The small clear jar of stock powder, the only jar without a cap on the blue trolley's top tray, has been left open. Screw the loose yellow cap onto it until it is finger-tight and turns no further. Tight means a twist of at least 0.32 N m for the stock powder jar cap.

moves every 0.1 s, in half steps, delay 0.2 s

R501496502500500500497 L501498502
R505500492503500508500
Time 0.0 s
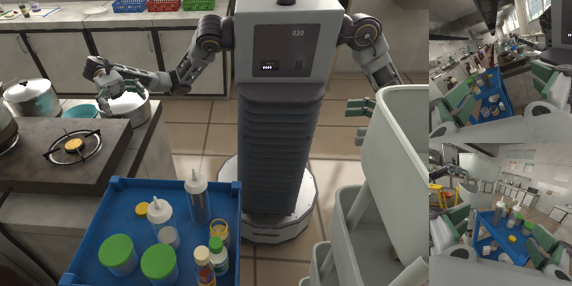C542 R419617432566514426425502434112e444660534 L579613389402510515515502599112e665660460

R512506478504502521493
R519510459508504535500
R523514444512506547494
R527516435514506555500
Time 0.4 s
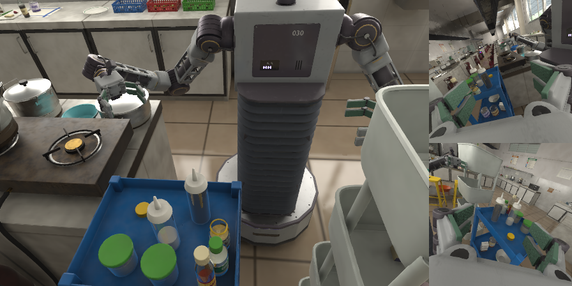C542 R421618429563522426424496435104e442659534 L578613389402510515515502599112e665660460

R526518433515504557494
R526518433515502557500
R526518433516502558494
R526518433518500557500e424432456
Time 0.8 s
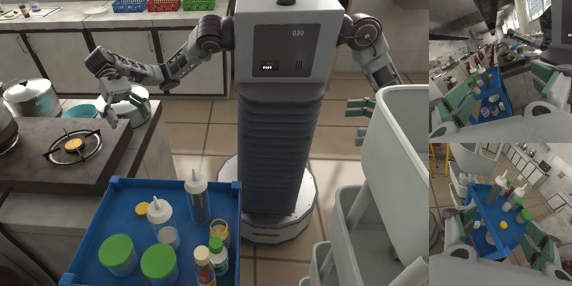C542 R426623414546552428429474435093e432651533 L579613389402510515515502599112e665660460

R526520433520498556495e431444426
R522518435521496551500e438448412
R517516441520496542500e445442414
R512516449520494535500e451432424
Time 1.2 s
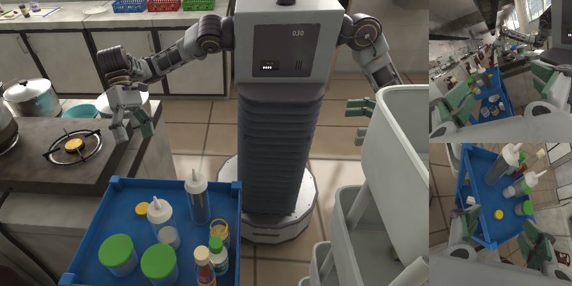C542 R431628400521576438445457429083e416637524 L579613389402510515515502599112e665660460

R509514463517494527496e463436438
R505506478511496517500e477452460
R502504489507498507500e486468475
R501504490506498506500e487470480
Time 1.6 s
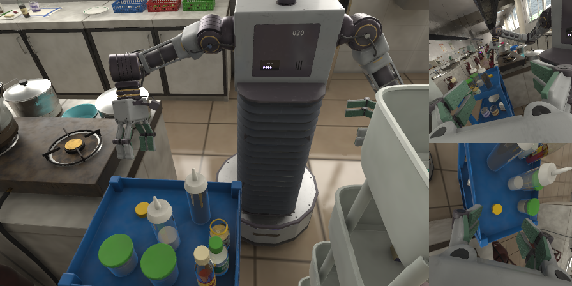C542 R434632389504586450458456421079e406624507 L579613389402510515515502599112e665660460

R502504489506496506500
R502504489506496506500
R501502490506496506500
R505502490506496506500
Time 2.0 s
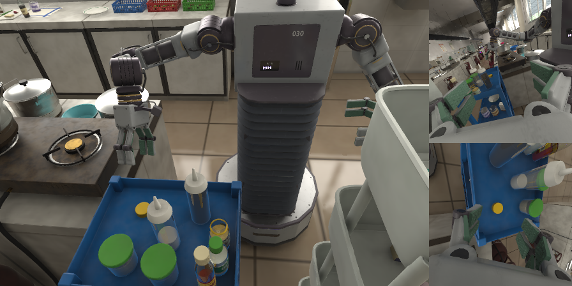C542 R434634387501589454462458418079e403617503 L579613389402510515515502599112e665661460

R507502488506496506500
R499502491506498506500
R491502497506498506500
R491502497506498506500e500384493
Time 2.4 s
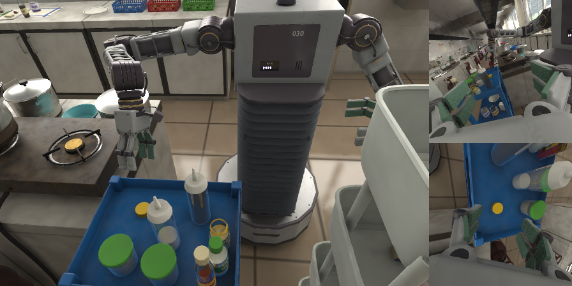C542 R434635384498591459466461414079e400604500 L579613389402510515515502599112e665661460

R499500491506498506500e509370480
R509504485509494506497e518370462
R506512480512492504500e526392445
R503512475517490504500e530414435
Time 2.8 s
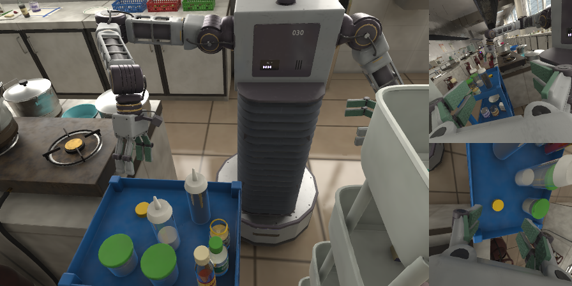C542 R433636382495593464469464412079e400581498 L578613389402510515515502599112e665660461

R500514474518490502500e529438431
R499516477518490502500e529452431
R496514476518490502500
R494520473523488499500e542460418
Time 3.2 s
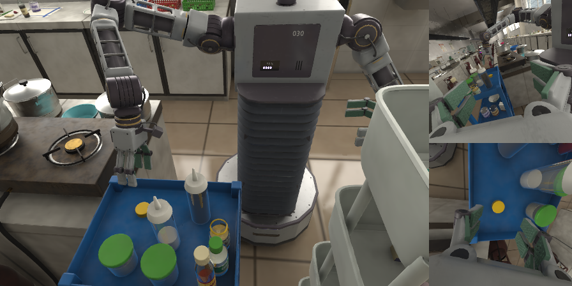C542 R433640376494597476476475406076e406562485 L579613389402510515515502599112e665661460

R491526468528484496500e552464404
R493524471524486494500e542484418
R496516479517490494500
R495508492509496496500
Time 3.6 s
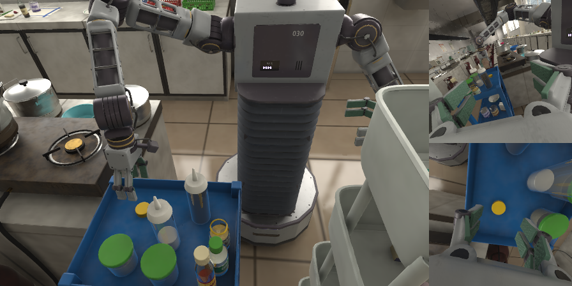C542 R432646369497600494485494401076e414553468 L579613389402510515515502599112e665661460

hold
hold
hold
hold
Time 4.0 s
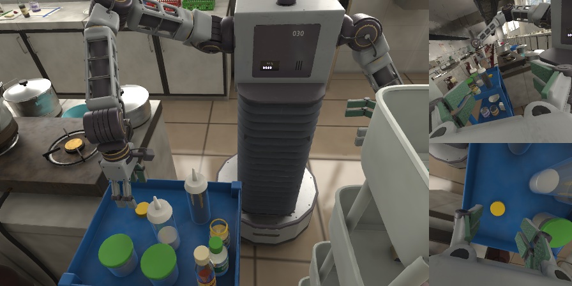C542 R431648367500600500488501401076e418554461 L579613389402510515515502599112e665660461

hold
hold
R500494504
R502494506
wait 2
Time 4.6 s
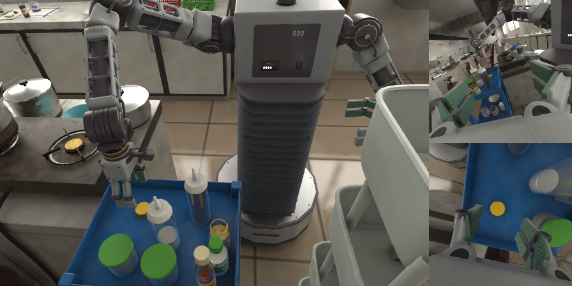C542 R431648367500600500488500401076e418554461 L579613389402510515515502599112e665660461

R501496502
hold
R502506503500498500496
R504528507
R507550510500500500491
R507564510
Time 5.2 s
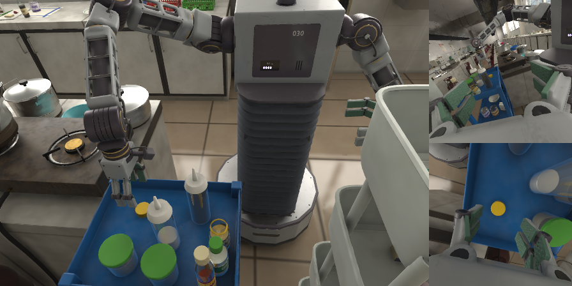C542 R431648367500600500489500401075e417554461 L579613389402510515515502599112e665660461

R505570508498500501495
R504566507
R503554505
R502540503
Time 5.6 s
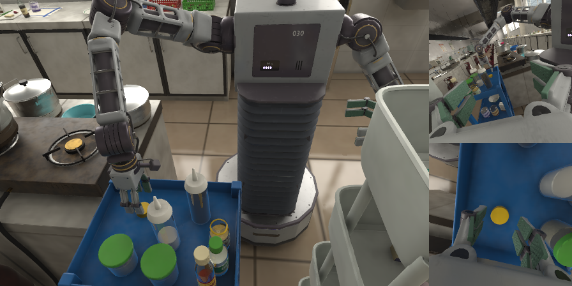C542 R432662369500600500489500401062e417557458 L579613389402510515515502599112e665660461

R501522502
R501506502
R501498502500500500497
R501496502500500500473
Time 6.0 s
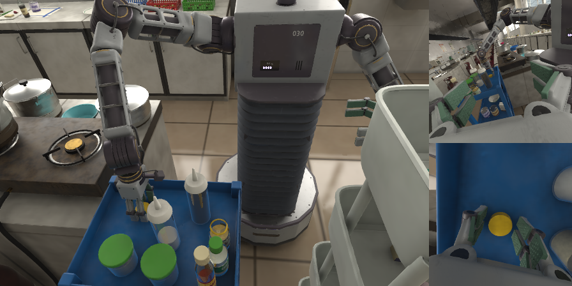C542 R433672369500600500488500401062e418560455 L579613389402510515515502599112e665660461

hold
hold
hold
hold
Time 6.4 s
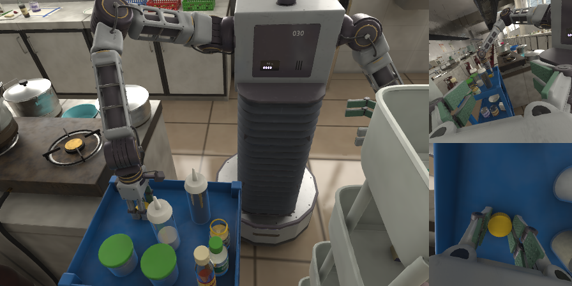C542 R433672369500600500489500401043e418561454 L579613389402510515515502599112e665660461

hold
R502472503494500499500
R503444505487500499500e483488540
R505422508481500500500e465498568
R508412512477500501500e462506577
R507408510472500501500
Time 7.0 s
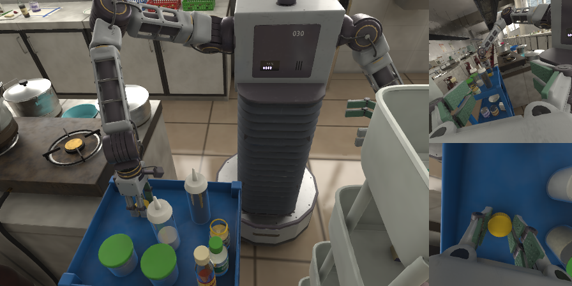C542 R433666369500600495488495401043e416559459 L579613388402510515515502599112e665661461

R508414512471500500500
R511420510471500500500
R511424510471500500500
R511430510472500501500
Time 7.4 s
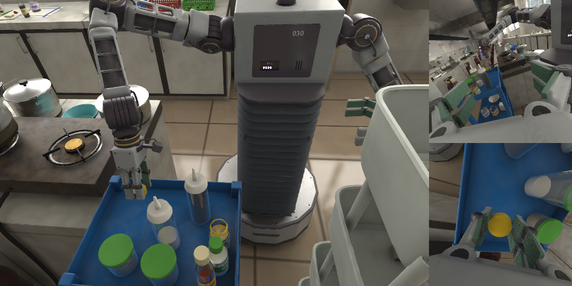C542 R434648371500597475489475404043e408560478 L579613389402510515515502599112e665661461

R511436510472500501500e478554555
R511440510474500500500e479566549
R509446511477500501500e483578537
R508450509479500501500e486596526
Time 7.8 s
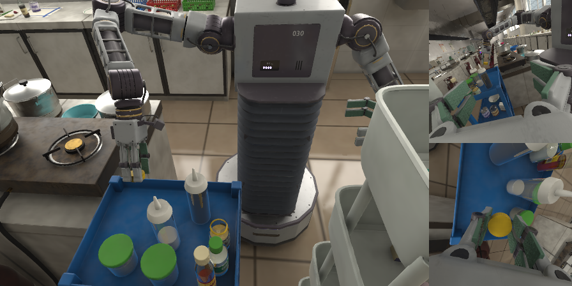C542 R437633373500589455489455411043e403570493 L579613389402510515515502599112e665661460

R510454508481500500500
R507464507486500500500
hold
R500494504
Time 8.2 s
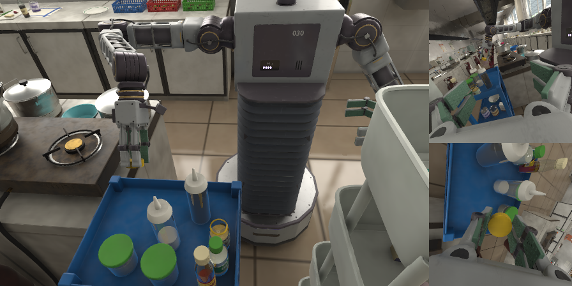C542 R438622374500581441489441420043e399592499 L579613389402510515515502599112e665660460

hold
hold
hold
hold
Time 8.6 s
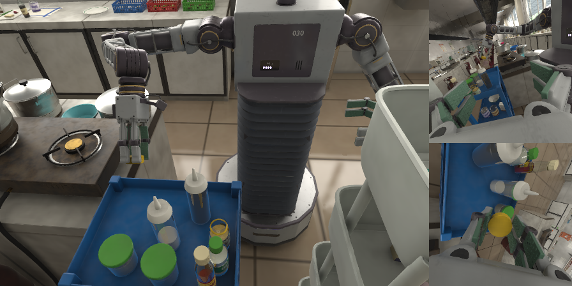C542 R439620374500579439489439422043e400598499 L579613389402510515515502599112e665660460

hold
R500498504
hold
hold
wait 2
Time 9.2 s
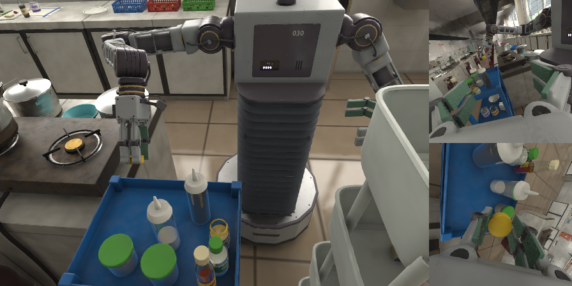C542 R439620374500579439489439421043e400599499 L579613389402510515515502599112e665660460

R500496504e501506497
Re501520494
Re501522494
Re503528491
Re506532487
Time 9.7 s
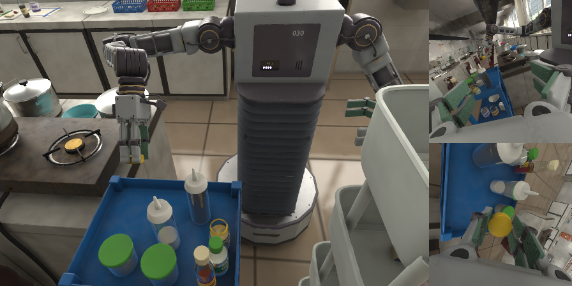C542 R439620375500579439489439422043e400602499 L579613389402510515515502599112e665660460

Re505534490
Re507538488
Re511544483
Re512544482
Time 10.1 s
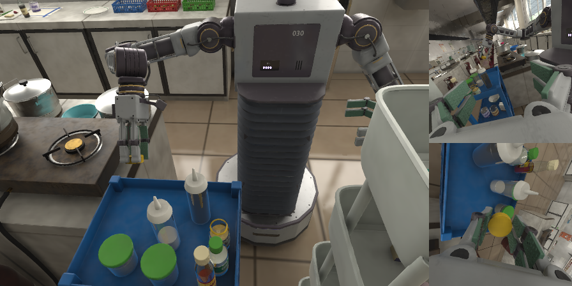C542 R438620375500579439489439422043e401609497 L579613389402510515515502599112e665660460

R502498503e514544481
R507496503e513538480
R523484499500502500500e506514472
R541470497502502499500e507510452
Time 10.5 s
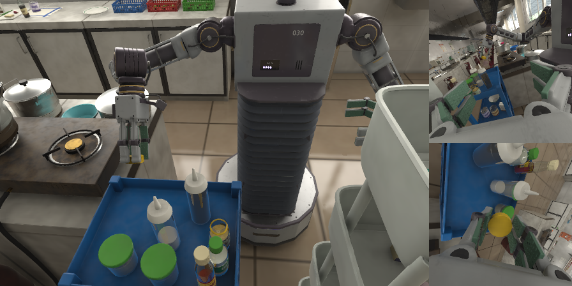C542 R439620375500579439489439422043e404619493 L579613389402510515515502599112e665660461

R552462495502500499500e515518435
R556464495e517516434
R555462493501500497500
R556464490503498498500
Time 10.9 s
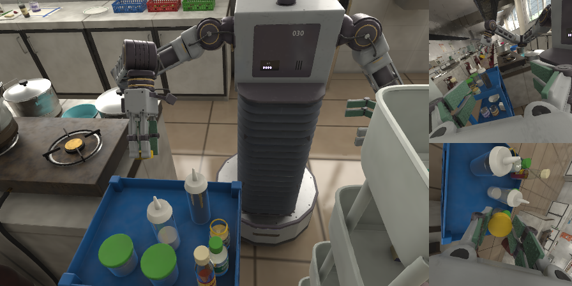C542 R447615373500579439489440421043e406623484 L579613389402510515515502599112e665661460

R556468487506498498500 L502496503
R558470484508500497500
R560474475511500498500
R562478467513500499500
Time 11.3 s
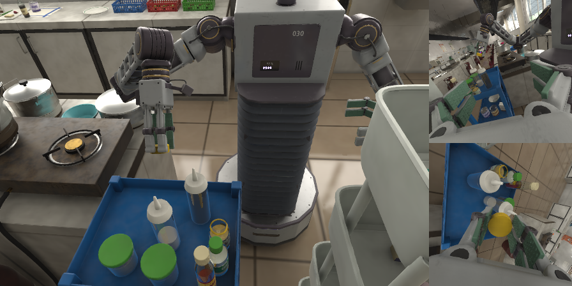C542 R459608371501582442488443419043e410622469 L579613389402510515515502599112e665661460

R567484459519500500500
R569490448526500500500e575482392
R571498440531500499500e580466396
R566512436532500501500e566446414
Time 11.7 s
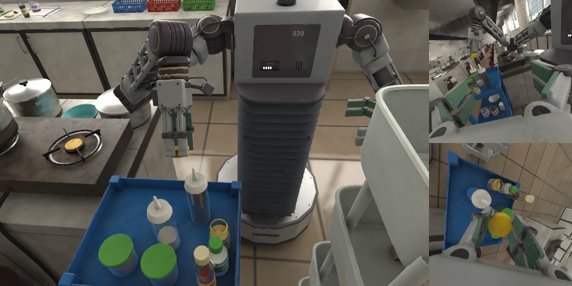C542 R473604363501588453488454412043e420620449 L579613389402510515515502599112e665661460

R555524438532500501500e553438435
R545544445532500501500e544440450
R535562451533500500500e540444459
R516574466528500499500e525464476
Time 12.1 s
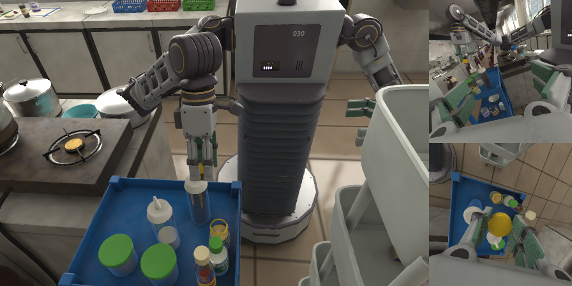C542 R486608349500597477488477403043e435610430 L579613389402510515515502599112e665661461

R504570481521500499500e511476491
R496558493513500499500e501482497
R493540497507500500500e501484497
R496520500
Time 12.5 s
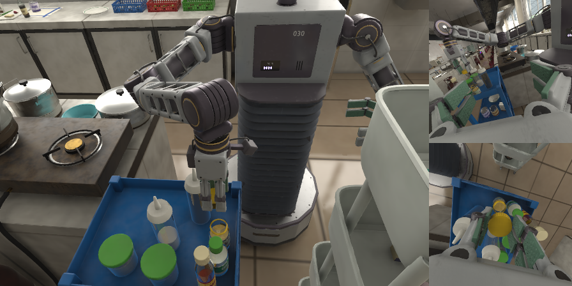C542 R490623342499600497489497401043e441600424 L579613389402510515515502599112e665660461

hold
hold
R498496501502500499500
hold
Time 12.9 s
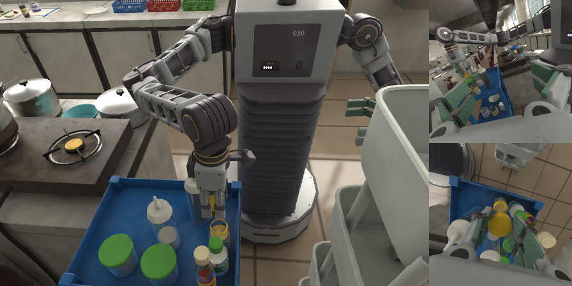C542 R490628341499600499489499401043e440599425 L579613389402510515515502599112e665660461

hold
hold
hold
hold
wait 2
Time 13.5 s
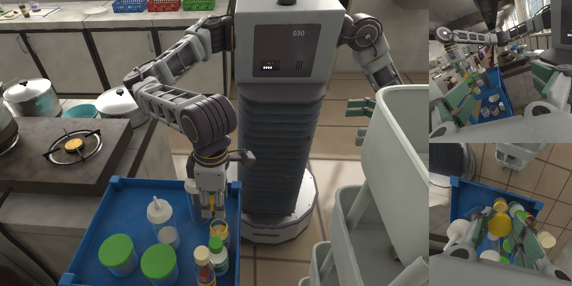C542 R490627341500600500489500401043e440599424 L579613389402510515515502599112e665660461

R500520504e498502501
R503544505e492498505
R503558505
R503556505499502498500
R500548504
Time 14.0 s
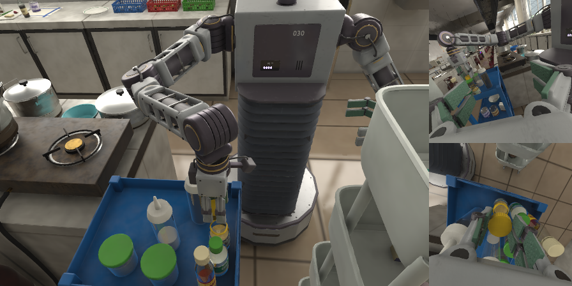C542 R490634342499600500489500401043e439599425 L579613389402510515515502599112e665660461

R499530503
R499514503
hold
hold
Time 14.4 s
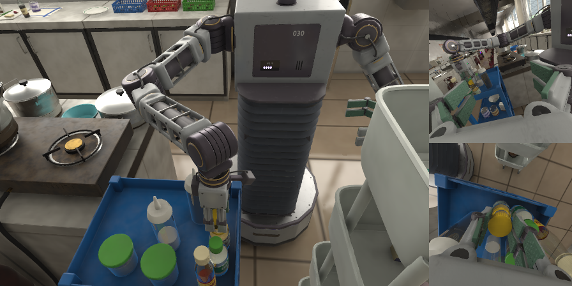C542 R491643342500600500488500401043e438602427 L579613389402510515515502599112e665660461

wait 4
R501496502
R503498501
R504498500
R503498498
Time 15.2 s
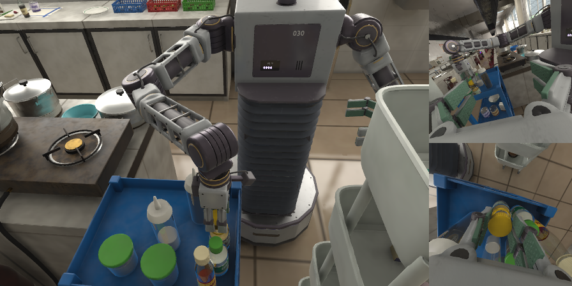C542 R491644342500600500488500401043e438603427 L579613389402510515515502599112e665660461

R502498499
R501500502
R499502503
R499504503
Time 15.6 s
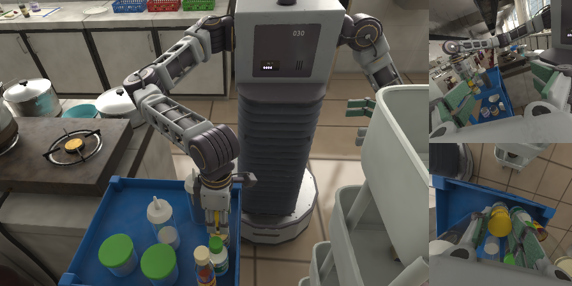C542 R492644341500600500488500401043e439603426 L579613389402510515515502599112e665660461

R499506503
R499508503
R499508503
R499508503
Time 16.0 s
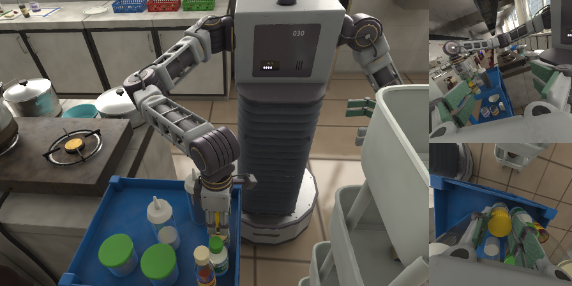C542 R492646341500600500488500401043e438603426 L579613389402510515515502599112e665660461

R499508503
R499510503
R499498503
hold
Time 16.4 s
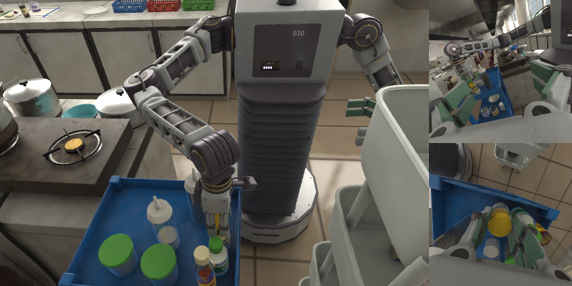C542 R492647341500600500488500401043e438604426 L579613389402510515515502599112e665660461

hold
hold
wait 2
R498504501500510500500
R498510501500526500500
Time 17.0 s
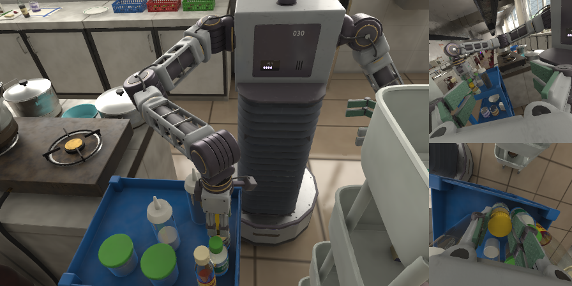C542 R492647341500600500488500401043e438604426 L579613389402510515515502599112e665660461

R498512501499550498500
R498512501499572498500
R498512501501582497500
R498512501501584497500
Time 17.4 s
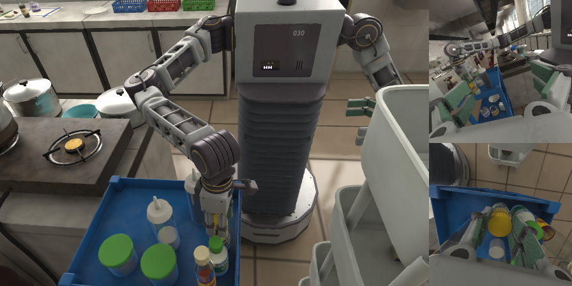C542 R492647341500600499468499405043e439604426 L579613389402510515515502599112e665660461

R498512501499584498500
R497512502499582498500
R497512502499584498500
R497512502499584498500
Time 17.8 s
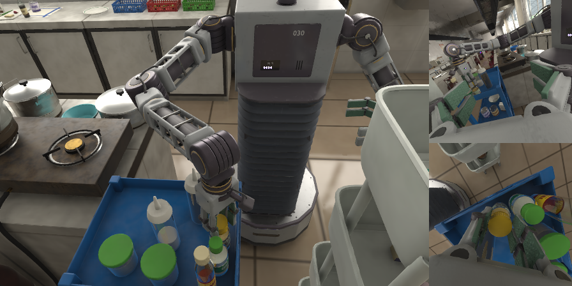C542 R491647341500600500420500440043e439606426 L579613389402510515515502599112e665660461

R497512502499584498500
R498512504499582498500
R499512503499576498500
R499512503499566498500
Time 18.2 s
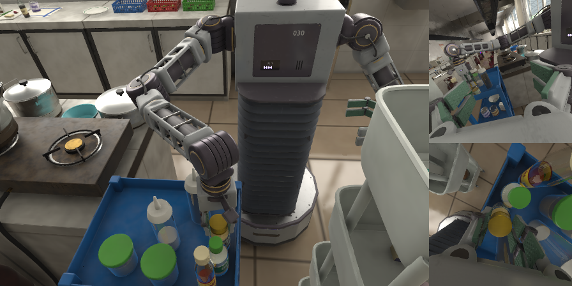C542 R491648341500600499400500497043e439607426 L579613389402510515515502599112e665660461

R499512503500542500500
hold
hold
hold
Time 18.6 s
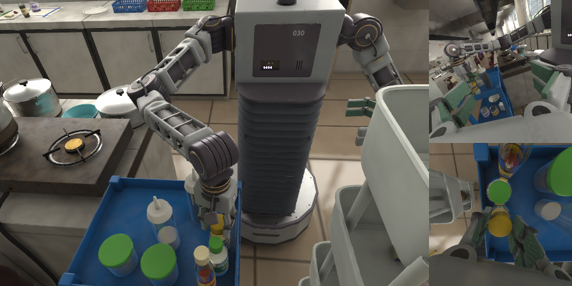C542 R491648341500600500409500541043e440608426 L579613389402510515515502599112e665660461

R501490509499486498500 L488504508500498493500
R503466512499468498500 L474510515500496486496
R504434517500452500500 L460516523501492480500
R507414522500440500500e496448493 L452520529503488475494
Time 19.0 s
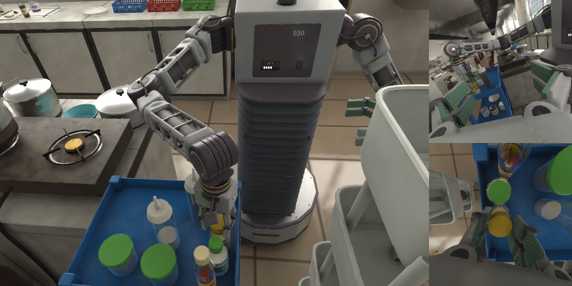C542 R491647341500600500408500538043e440608426 L578614389402511514515502599112e666660461

R509416528500430500500e488442500 L444526531502486470500
R507430533501422502500e486442504 L439528527500484471497
R511454538501418502500e487462506 L432530520501482473500
R512472540500416500500e483466511 L429532515501478476496e503490475
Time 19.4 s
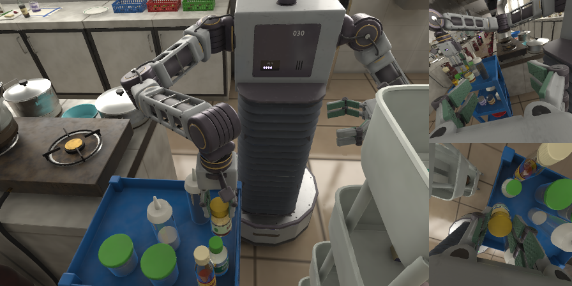C542 R492632345500600499400500496043e437599427 L568618394405529507507498600105e670656460

R514486541502414499500e483474514 L424534508499476479500e487494461
R513492542501416502500 L423530502497476485497e471506459
R514496543501416502500 L422530493497476492500e456520462
R514494543500418500500 L423528483494476499497e446528475
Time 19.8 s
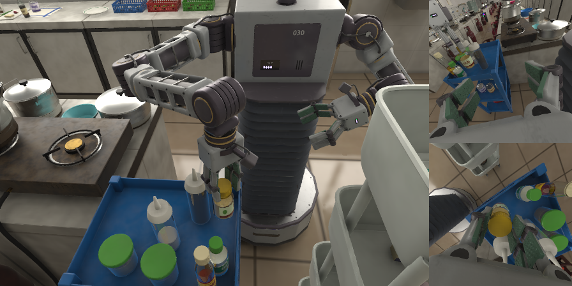C542 R495626353500600499421500438043e432591430 L553626397411546494492498600099e671653454

R515496545502416499500 L423528473494476506500e439538487
R515496545501414502500 L426526467493476512500
R514498543501416502500 L434524464494480516500
R514496541501420502500 L441520464495484518496
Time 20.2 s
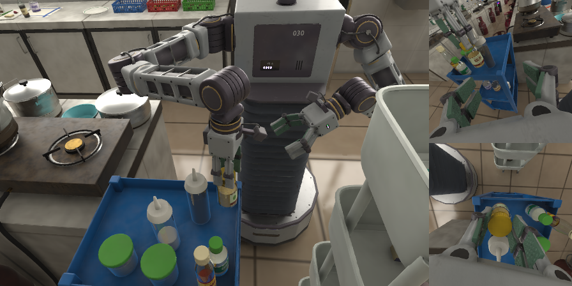C542 R498626362500600499473499404043e429591433 L536633394415547477475501597093e660658449

R512496537501428502500 L451516465495488518500
R512496533501440502500 L460512468495490515500
R510496527500452500500 L470510476496492512500
R508496519500466500500 L477508484497494509500
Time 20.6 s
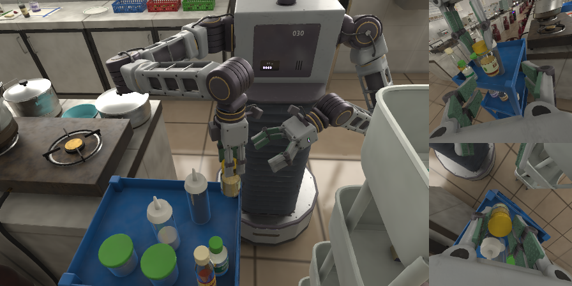C542 R500626371500600499531499405043e426592435 L523638386413536466463501593089e649666451

R504496509500482500500
hold
hold
hold
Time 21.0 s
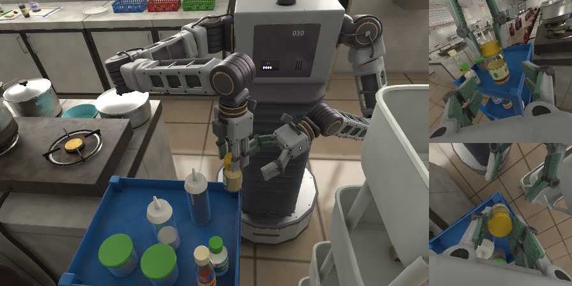C542 R502626375500600499555499417043e425593436 L518640382413529461460500591089e644669453

hold
L500498500
R502496503
R504496502 L501496502
hold
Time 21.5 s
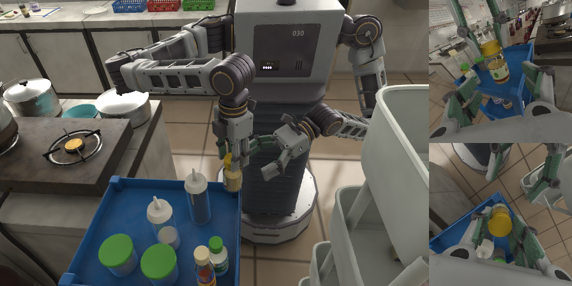C542 R502626375500600499555499417043e425593436 L518640382413529461459500591089e644669453

hold
hold
L492500498500500500495
L477506491
L463510483500498500492
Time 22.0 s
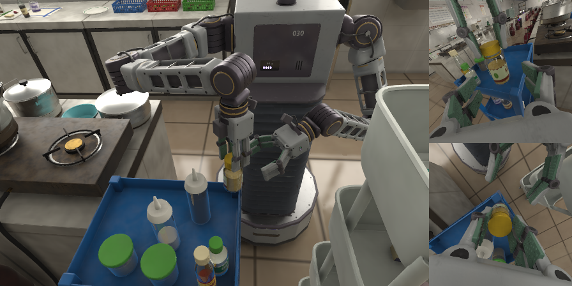C542 R502626375500600499555499417043e426593436 L518640382413529461459500591089e644669453

L453512478
L449512480500500500496
L454512480
L464508485
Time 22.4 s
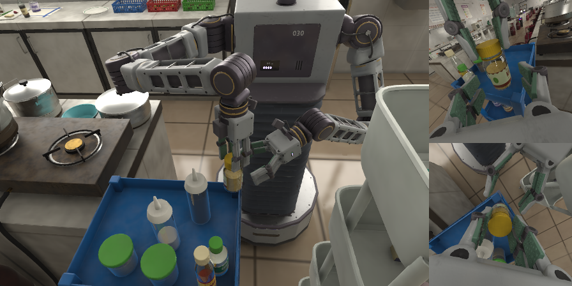C542 R502626375500600499555499417043e426593436 L510642378413530461459500591078e636670450

L474506489
L484502494499500503470
hold
L502496503500500500500
